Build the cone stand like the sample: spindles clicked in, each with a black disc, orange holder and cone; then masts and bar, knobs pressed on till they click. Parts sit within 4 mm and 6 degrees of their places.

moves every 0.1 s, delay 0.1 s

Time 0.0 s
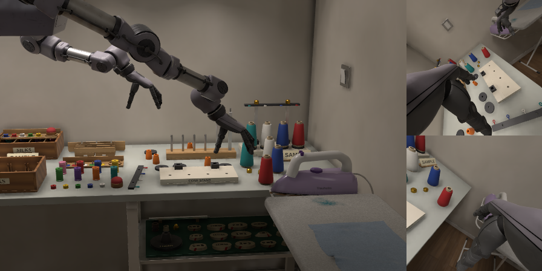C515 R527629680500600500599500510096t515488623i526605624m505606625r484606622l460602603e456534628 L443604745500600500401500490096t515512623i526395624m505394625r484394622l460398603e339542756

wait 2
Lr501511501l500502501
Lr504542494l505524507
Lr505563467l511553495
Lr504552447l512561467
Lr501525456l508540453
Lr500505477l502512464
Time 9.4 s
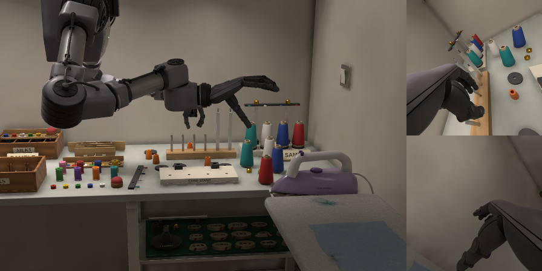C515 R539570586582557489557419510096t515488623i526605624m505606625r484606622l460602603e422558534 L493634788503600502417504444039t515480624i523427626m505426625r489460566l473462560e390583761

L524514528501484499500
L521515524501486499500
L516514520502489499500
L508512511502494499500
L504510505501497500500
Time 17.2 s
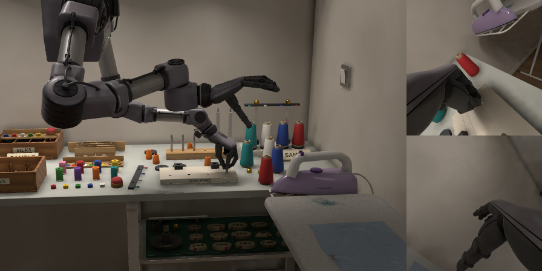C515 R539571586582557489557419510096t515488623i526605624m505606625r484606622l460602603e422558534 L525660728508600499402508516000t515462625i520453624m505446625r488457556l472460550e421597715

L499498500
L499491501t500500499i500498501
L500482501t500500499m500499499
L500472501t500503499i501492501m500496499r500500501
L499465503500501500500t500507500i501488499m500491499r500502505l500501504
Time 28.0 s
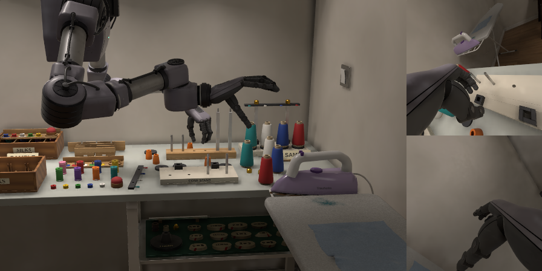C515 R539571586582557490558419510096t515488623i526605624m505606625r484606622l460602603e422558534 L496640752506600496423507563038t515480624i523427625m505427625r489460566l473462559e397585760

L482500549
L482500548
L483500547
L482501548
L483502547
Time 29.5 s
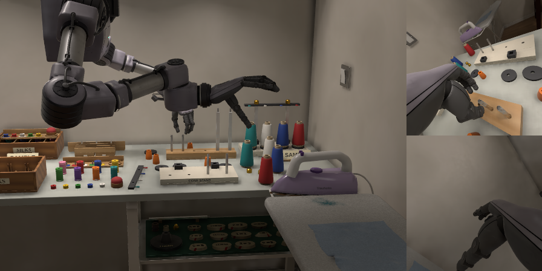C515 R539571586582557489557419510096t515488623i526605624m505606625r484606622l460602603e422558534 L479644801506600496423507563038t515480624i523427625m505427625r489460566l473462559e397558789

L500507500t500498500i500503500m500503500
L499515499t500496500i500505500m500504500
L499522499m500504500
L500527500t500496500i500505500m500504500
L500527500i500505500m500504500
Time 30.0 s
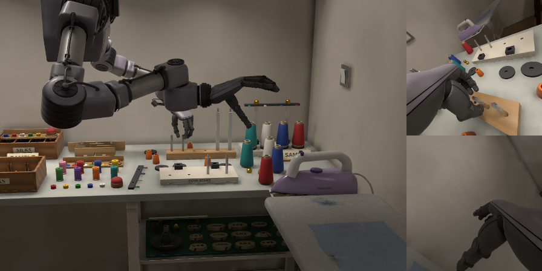C515 R539571586582557489558419510096t515488623i526605624m505606625r484606622l460602603e422558534 L479653801506600495423507563029t515476624i522432625m505431625r489460566l473462559e400566784

L500523500t500497500m500504500
L500516500t500497500i500505500m500504500
L500509500t500497500i500505500m500504500
Lt500497500i500505500m500504500
Lt500497500i500505500m500504500
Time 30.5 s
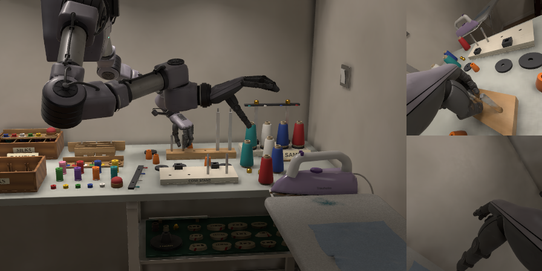C515 R539571586582557489557419510096t515488623i526605624m505606625r484606622l460602603e422558534 L479660801506600496423507563018t515472624i522440625m505437625r489460566l473462559e405571779

L500500500t500496500i500505500m500504500
Li500505500m500504500
Lt499496500i500505500m500504500
Lt499496500i499505500m500504500
Lt500496500m500504500
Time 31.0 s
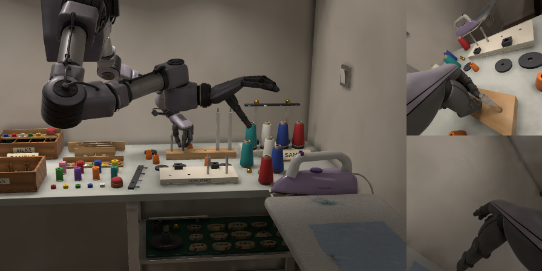C515 R539571586582557489558419510096t515488623i526605624m505606625r484606622l460602603e422558534 L479660801506600496423507563007t515467624i521447626m505443625r489460566l473462559e405571779

Lt500496500m500505500
Lt500500501m500505500
L500499500t501495499i500504499m500502499
L500494500t501488496i499507497m500504497r500500497l500500498
L500488501t502482493i499509496m500506496
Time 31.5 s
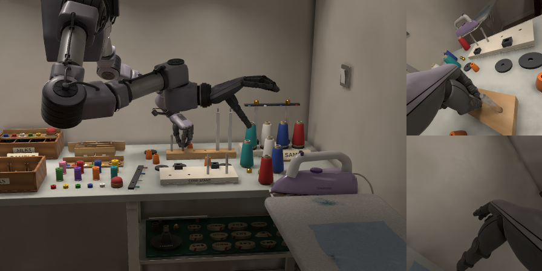C515 R539571586582557489558419510096t515488623i526605624m505606625r484606622l460602603e422558534 L479659801506600496423507563001t515464624i521450625m505446625r489460565l473462559e404570780

L500477501t501486495i500506498m500505497r500500497l500500497
L501470497t501489496m500507496r500500497
L502476480t501489497m500509496l500500498
L504485461500500500500t501487495i500505498m500510495r500500497l500500498
L505492449t501485495i499507497r500500497l500500498
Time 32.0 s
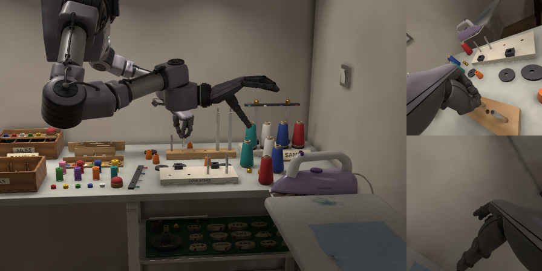C515 R539571586582557489558419510096t515488623i526605624m505606625r484606622l460602603e422558534 L479648793505600496423506563000t515463624i520453625m505445625r489460561l473462555e394563785

L506494447l500499498
L507495445r500499497l500499498
L506496445l500499498
L506496445
L506496445m500510495r500499499l500499498
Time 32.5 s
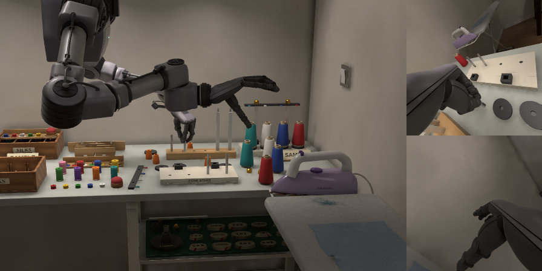C515 R539571586582557489558419510096t515488623i526605624m505606625r484606622l460602603e422559534 L482645767505600496423506563000t515462624i520453624m505445625r488459557l473461552e387570777

L507497446
L507498447
L506499447
L505500450
L505501460
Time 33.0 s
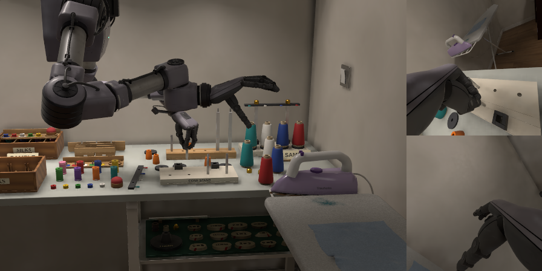C515 R539571586582557489557419510096t515488623i526605624m505606625r484606622l460602603e422559534 L485644738506600496422507563000t515462624i520453624m505445625r488458556l472460551e385588750

L504503468
L502506481
L501508491
L500506498
L500502500
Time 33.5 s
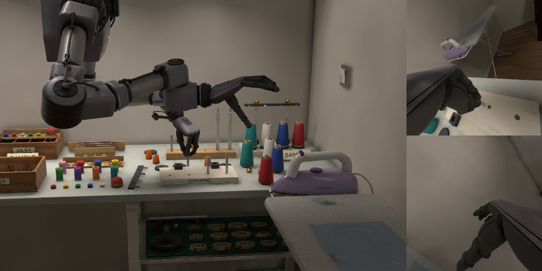C515 R539571586582557489557419510096t515488623i526605624m505606625r484606622l460602603e422559534 L486647726505600496423507563000t515462624i520453624m505445625r488458556l472460551e388594729

hold
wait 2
L498510499
L497520497
L500519497
L505511499
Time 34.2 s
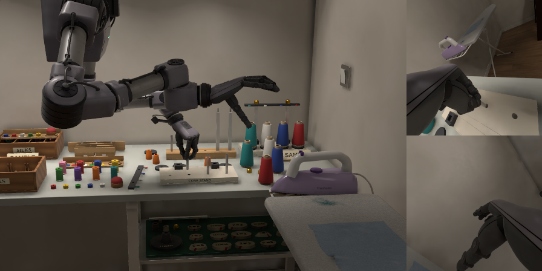C515 R539571586582557489558419510096t515488623i526605624m505606625r484606622l460602603e422558534 L485653725505600496423507563000t515462624i520453624m505445625r488458556l472460551e388595727

L507508500
L505507500
L503504500
L501501500
hold
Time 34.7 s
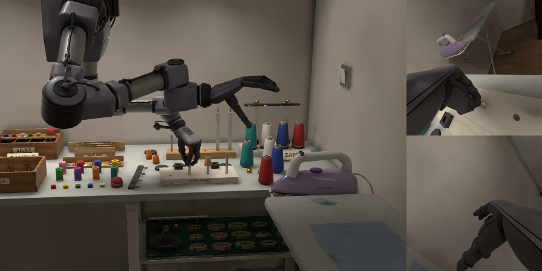C515 R539571586582557489557419510096t515488623i526605624m505606625r484606622l460602603e422558534 L488656725505600496423507563000t515462624i520453624m505445625r488458556l472460551e391595726

Lt501490497i500505498m500508496r500499499l500499500
L500501500t501489496
L499504501t501488496m500509496
L498507501
L498508501
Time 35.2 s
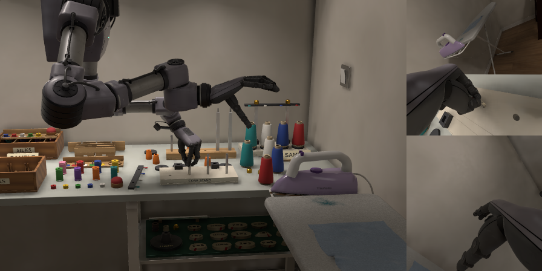C515 R539571586582557489558419510096t515488623i526605624m505606625r484606622l460602603e422558534 L488657725505600496423507563000t515463624i520453624m505445625r488457555l472459551e391595727

L498508501
L498509500
L497509500t501487495i500506497
Lt502485495i499507497m500510495
L497506500t502483494i499508497m500511495
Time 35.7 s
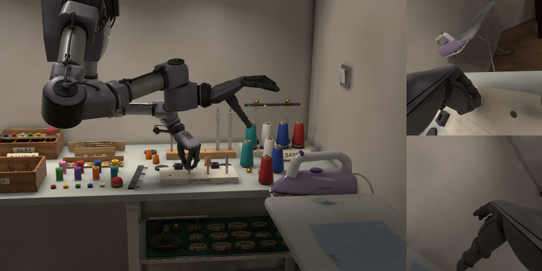C515 R539571586582557489557419510096t515488623i526605624m505606625r484606622l460602603e422558534 L487660725506600496423507563000t515463624i520453624m505446625r488457555l472459551e391595726

Lt502482494
hold
Lt501487495i499506497m500509496
L498502501t500495499i500502500m500503499
L499498501t500501500i500499500m500499500
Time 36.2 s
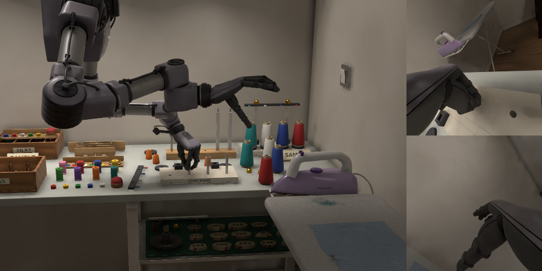C515 R539571586582557489557419510096t515488623i526605624m505606625r484606622l460602603e422559534 L487660725506600496423507563000t515462624i520453624m505445625r488457555l472459551e391595726

L499498500
L500497500t500501500i500499501
L500490500t500501499m500500499
L500482501t500503499i500497500m500498499
L500473501t500507500i501490500m500494499r500501503l500501502
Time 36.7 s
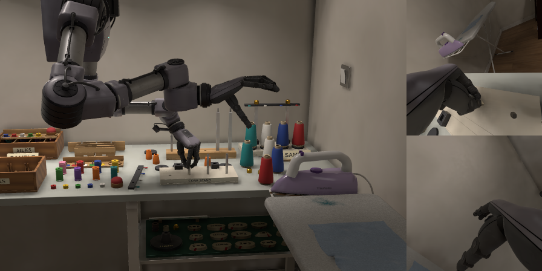C515 R539571586582557489558419510096t515488623i526605624m505606625r484606622l460602603e422558534 L487657725505600496423507563002t515464624i521451625m505443625r488457555l472459551e391595727

L500467503t500510500i502481500m500490499r500503506l501502505
L497465512t500512501i502475498m500488500r500502507l501503505
L493469524t500512501i502483500m500489501r500502506l500502506
L489479537r500500505
L487490545t500504500i500499501l500500503
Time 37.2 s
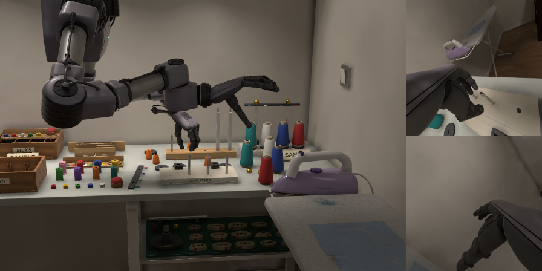C515 R539571586582557490558419510096t515488623i526605624m505606625r484606622l460602603e422558534 L485641732506600496423507563036t515479625i523426624m505428625r489460563l473463557e386592737

L486496549r500500502
L486498550499500500500t500499500
L486498549t500499500
L486498549
L486499550
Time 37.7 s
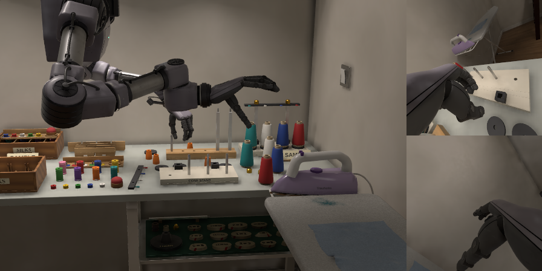C515 R539571586582557490558419510096t515488623i526605624m505606625r484606622l460602603e422558534 L477638761505600495423507563039t515480625i523426625m505427625r489460566l473462559e381564780

L486499551
L486500550
L486501550
L487502546
L488503542
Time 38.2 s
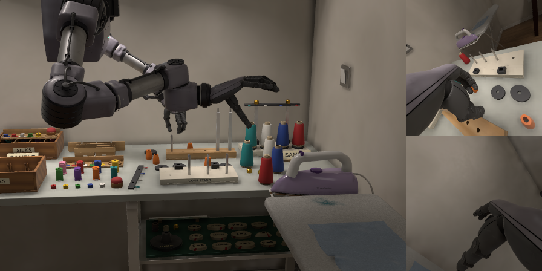C515 R539571586582557490558419510096t515488623i526605624m505606625r484606622l460602603e422558534 L471639786506600496423507563039t515480624i523426625m505427625r489460566l473462559e388542796

L489506535
L492509527
L495511514
L498510505
L499506501
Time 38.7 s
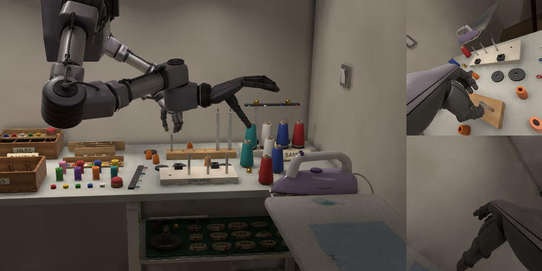C515 R539571586582557489558419510096t515488623i526605624m505606625r484606622l460602603e422558534 L466643800506600495423507563039t515480624i523426625m505427625r489460566l473462559e391543796

L500502500
hold
hold
hold
L500507500t500498500m500502500
L500515500t500495500i500504500m500505500
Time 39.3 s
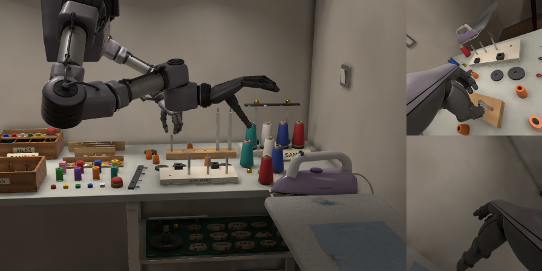C515 R539571586582557489557419510096t515488623i526605624m505606625r484606622l460602603e422558534 L466645800505600496423507563038t515480624i523426625m505427625r489460566l473462559e390547794

L500524499t500495500m500505500
L500527500t500495500m500505500
L500527500t500495500i500504500m500505500
L500523500t500496500m500505500
L500516500t500496500i500504501m500506500
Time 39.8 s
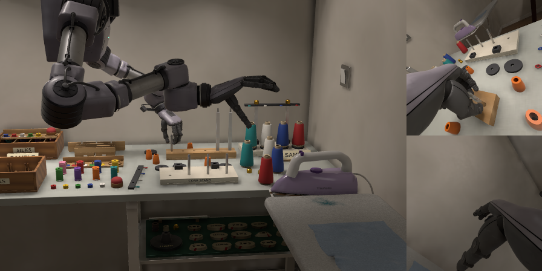C515 R539571586582557489558419510096t515488623i526605624m505606625r484606622l460602603e422558534 L466657800505600495423507563025t515473624i522431625m505434626r489460566l473462559e392561786

L500509500t500495500i500504500m500506500
Li500505500m500506500
Lt500495500i499506500m500506500
L500500500t500495500m500506500
Lt500495500i500505500m500506500
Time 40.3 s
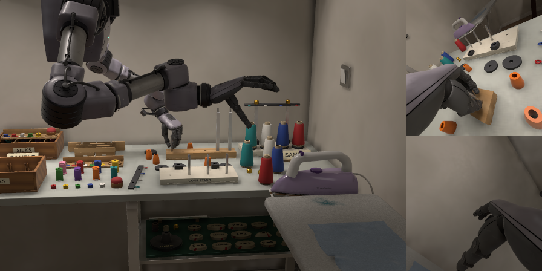C515 R539571586582557489558419510096t515488623i526605624m505606625r484606622l460602603e422558534 L466660800505600496423507563009t515466625i522439626m505444626r489460566l473462559e394565783

Lt500495500i499506500m500506500
Lt500500499i499506500m500501500
Li499506500m500500499
Lt500495499i500502499m500504498
Lt501488497i500504498m500508497r500500499l500500499
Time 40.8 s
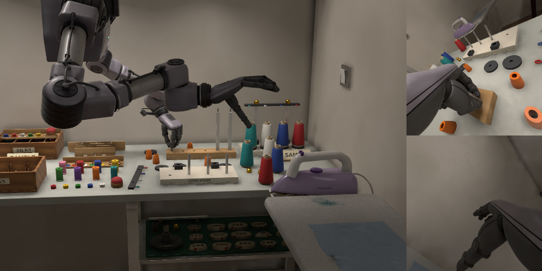C515 R539571586582557489558419510096t515488623i526605624m505606625r484606622l460602603e422558534 L466660800505600496423507563004t515465624i521446626m505446626r489460566l473462559e394565783

L500499500t501482495i500506497m500510496r500500497l500500497
L500494500t501486496i500505498m500508497
L500487500m500508496r500500497
L500477501t500488496r500500497l500500498
L500471497m500509495l500500498
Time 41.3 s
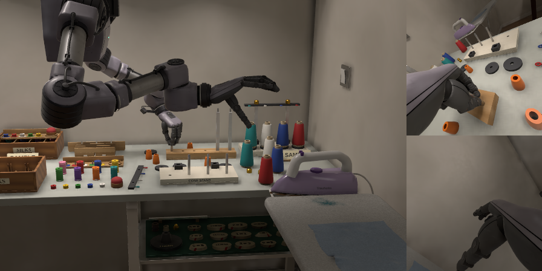C515 R539571586582557489557419510096t515488623i526605624m505606625r484606622l460602603e422558534 L466656800505600496423507563000t516462625i521447625m505447627r489460562l473462556e393563785

L500476481r500500497l500500498
L501485461t500486495i500506498m500510495r500499497l500499498
L501493449t500485494l500499498
L502494445t500483493i499507497m500511494r500499498l500499498
L502495445t500483494r500499498l500499498
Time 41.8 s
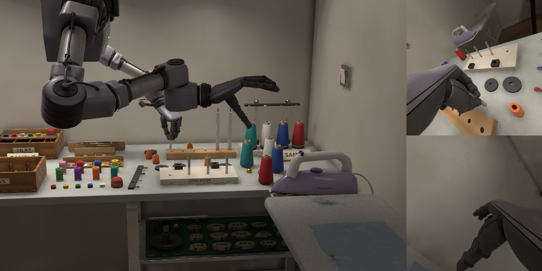C515 R539571586582557489558419510096t515488623i526605624m505606625r484606622l460602603e422558534 L467647783505600496423506563000t516462624i521447625m505447626r488459558l473462553e385550791

L502496445t500484494
L502496443499500500500r500499499l500499499
L501496445
L502497446
L502498446
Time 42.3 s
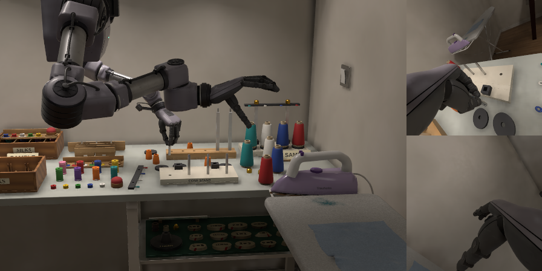C515 R539571586582557489558419510096t515488623i526605624m505606625r484606622l460602603e422559534 L467645753505600495423507563000t516462624i521447625m505447626r488458556l472460551e374564776

L502498447
L502499450
L501502459
L502504468
L501506481
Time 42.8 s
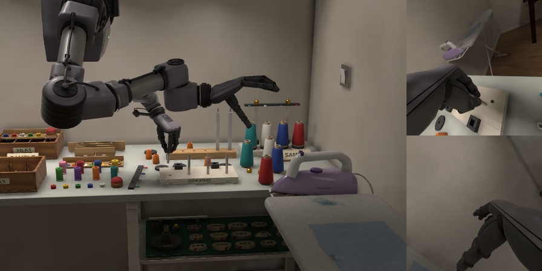C515 R539571586582557489557419510096t515488623i526605624m505606625r484606622l460602603e422559534 L468645726505600495423507563000t516462624i521447625m505447626r488458556l472460551e369586736

L500508490
hold
L500502500t499489496i500503499m500509495r500499499l500499499
hold
hold
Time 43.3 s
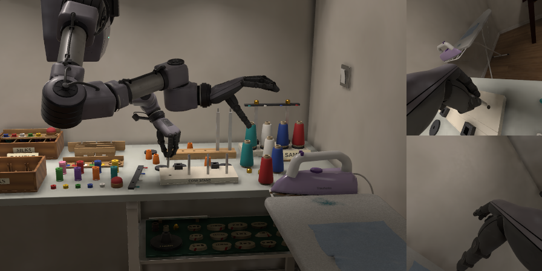C515 R539571586582557489558419510096t515488623i526605624m505606625r484606622l460602603e422558534 L468647724505600495423507563000t516462624i521447625m505447626r488457556l472460551e370587731

hold
L500509502
L501518502
L503518501
L505513500t499486495i500504498m500510495
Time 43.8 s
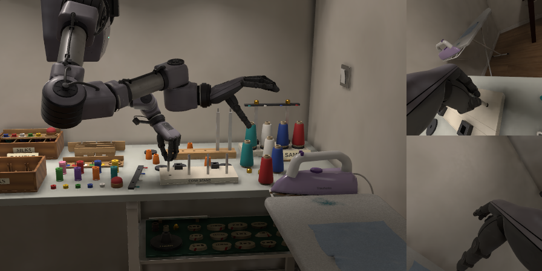C515 R539571586582557489558419510096t515488623i526605624m505606625r484606622l460602603e422558534 L468652724505600495423507563000t516462624i521447625m505447626r488457555l472459550e371588731

L505509499t498488496m500509496
L505506499
L503504499i500503499m500509495
Lt499488496m500510495
hold
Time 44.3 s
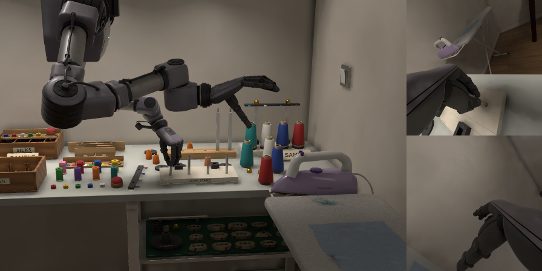C515 R539571586582557489558419510096t515488623i526605624m505606625r484606622l460602603e422558534 L470656724505600495423507563000t515462624i521447625m505447627r488457555l472459550e374590729

hold
L498503500t500487495i500504498m500511494
L496507499
L496509499i500504499
L497509499
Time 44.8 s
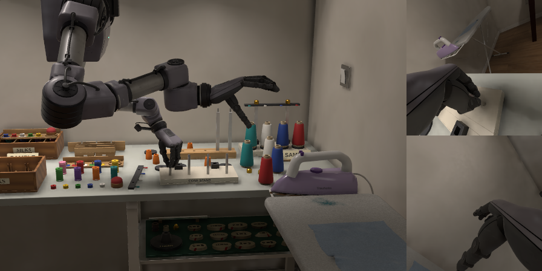C515 R539571586582557489558419510096t515488623i526605624m505606625r484606622l460602603e422558534 L469658724505600495423507563000t515462624i521447624m505447626r488457555l472459550e374589728

L497509499
L497509499
Lt500484495i500504498m500511494
Lt500482494i500505498m500512494
Lt501481493i500506498m500513494
hold
Lt500486495i500505498m500510495
L498502500t500495498i500501499m500504498
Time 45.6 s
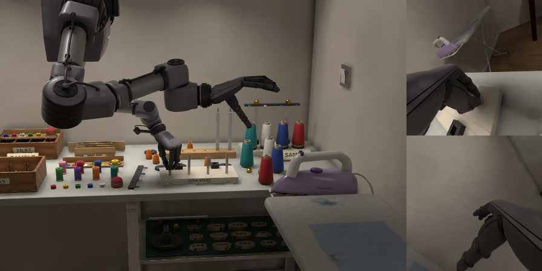C515 R539571586582557489557419510096t515488623i526605624m505606625r484606622l460602603e422559534 L469660723506600495423508563000t515461624i521448625m505447626r488457555l472459550e374589728

L499498500t500501500i500499500m500500499
L500498500m500499500
L500497500t500501500i500499500
L500490500t500501500
L500481500t500503499i500497499m500498499
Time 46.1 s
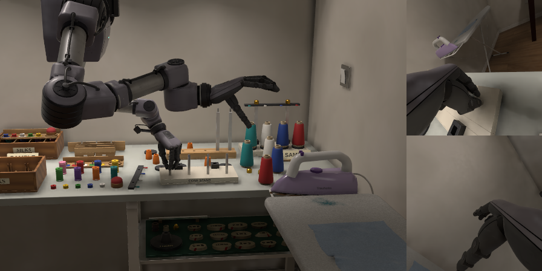C515 R539571586582557489557419510096t515488623i526605624m505606625r484606622l460602603e422558534 L469659723505600495423507563004t515464624i521445625m505444626r488457555l472459550e373589728

L500472500t500507500i501492500m500492499r500501503l500501502
L500466502t500510500i501489500m500487498r500501505l500501504
L502468512500498500500t500511501i501488501m500486499r500501505l500501504
L504475524500496500500t500511500i501488501m500488500r500501505l500501505
L505489539500495501500t500511500i501488501m500490501r500501505l500501504
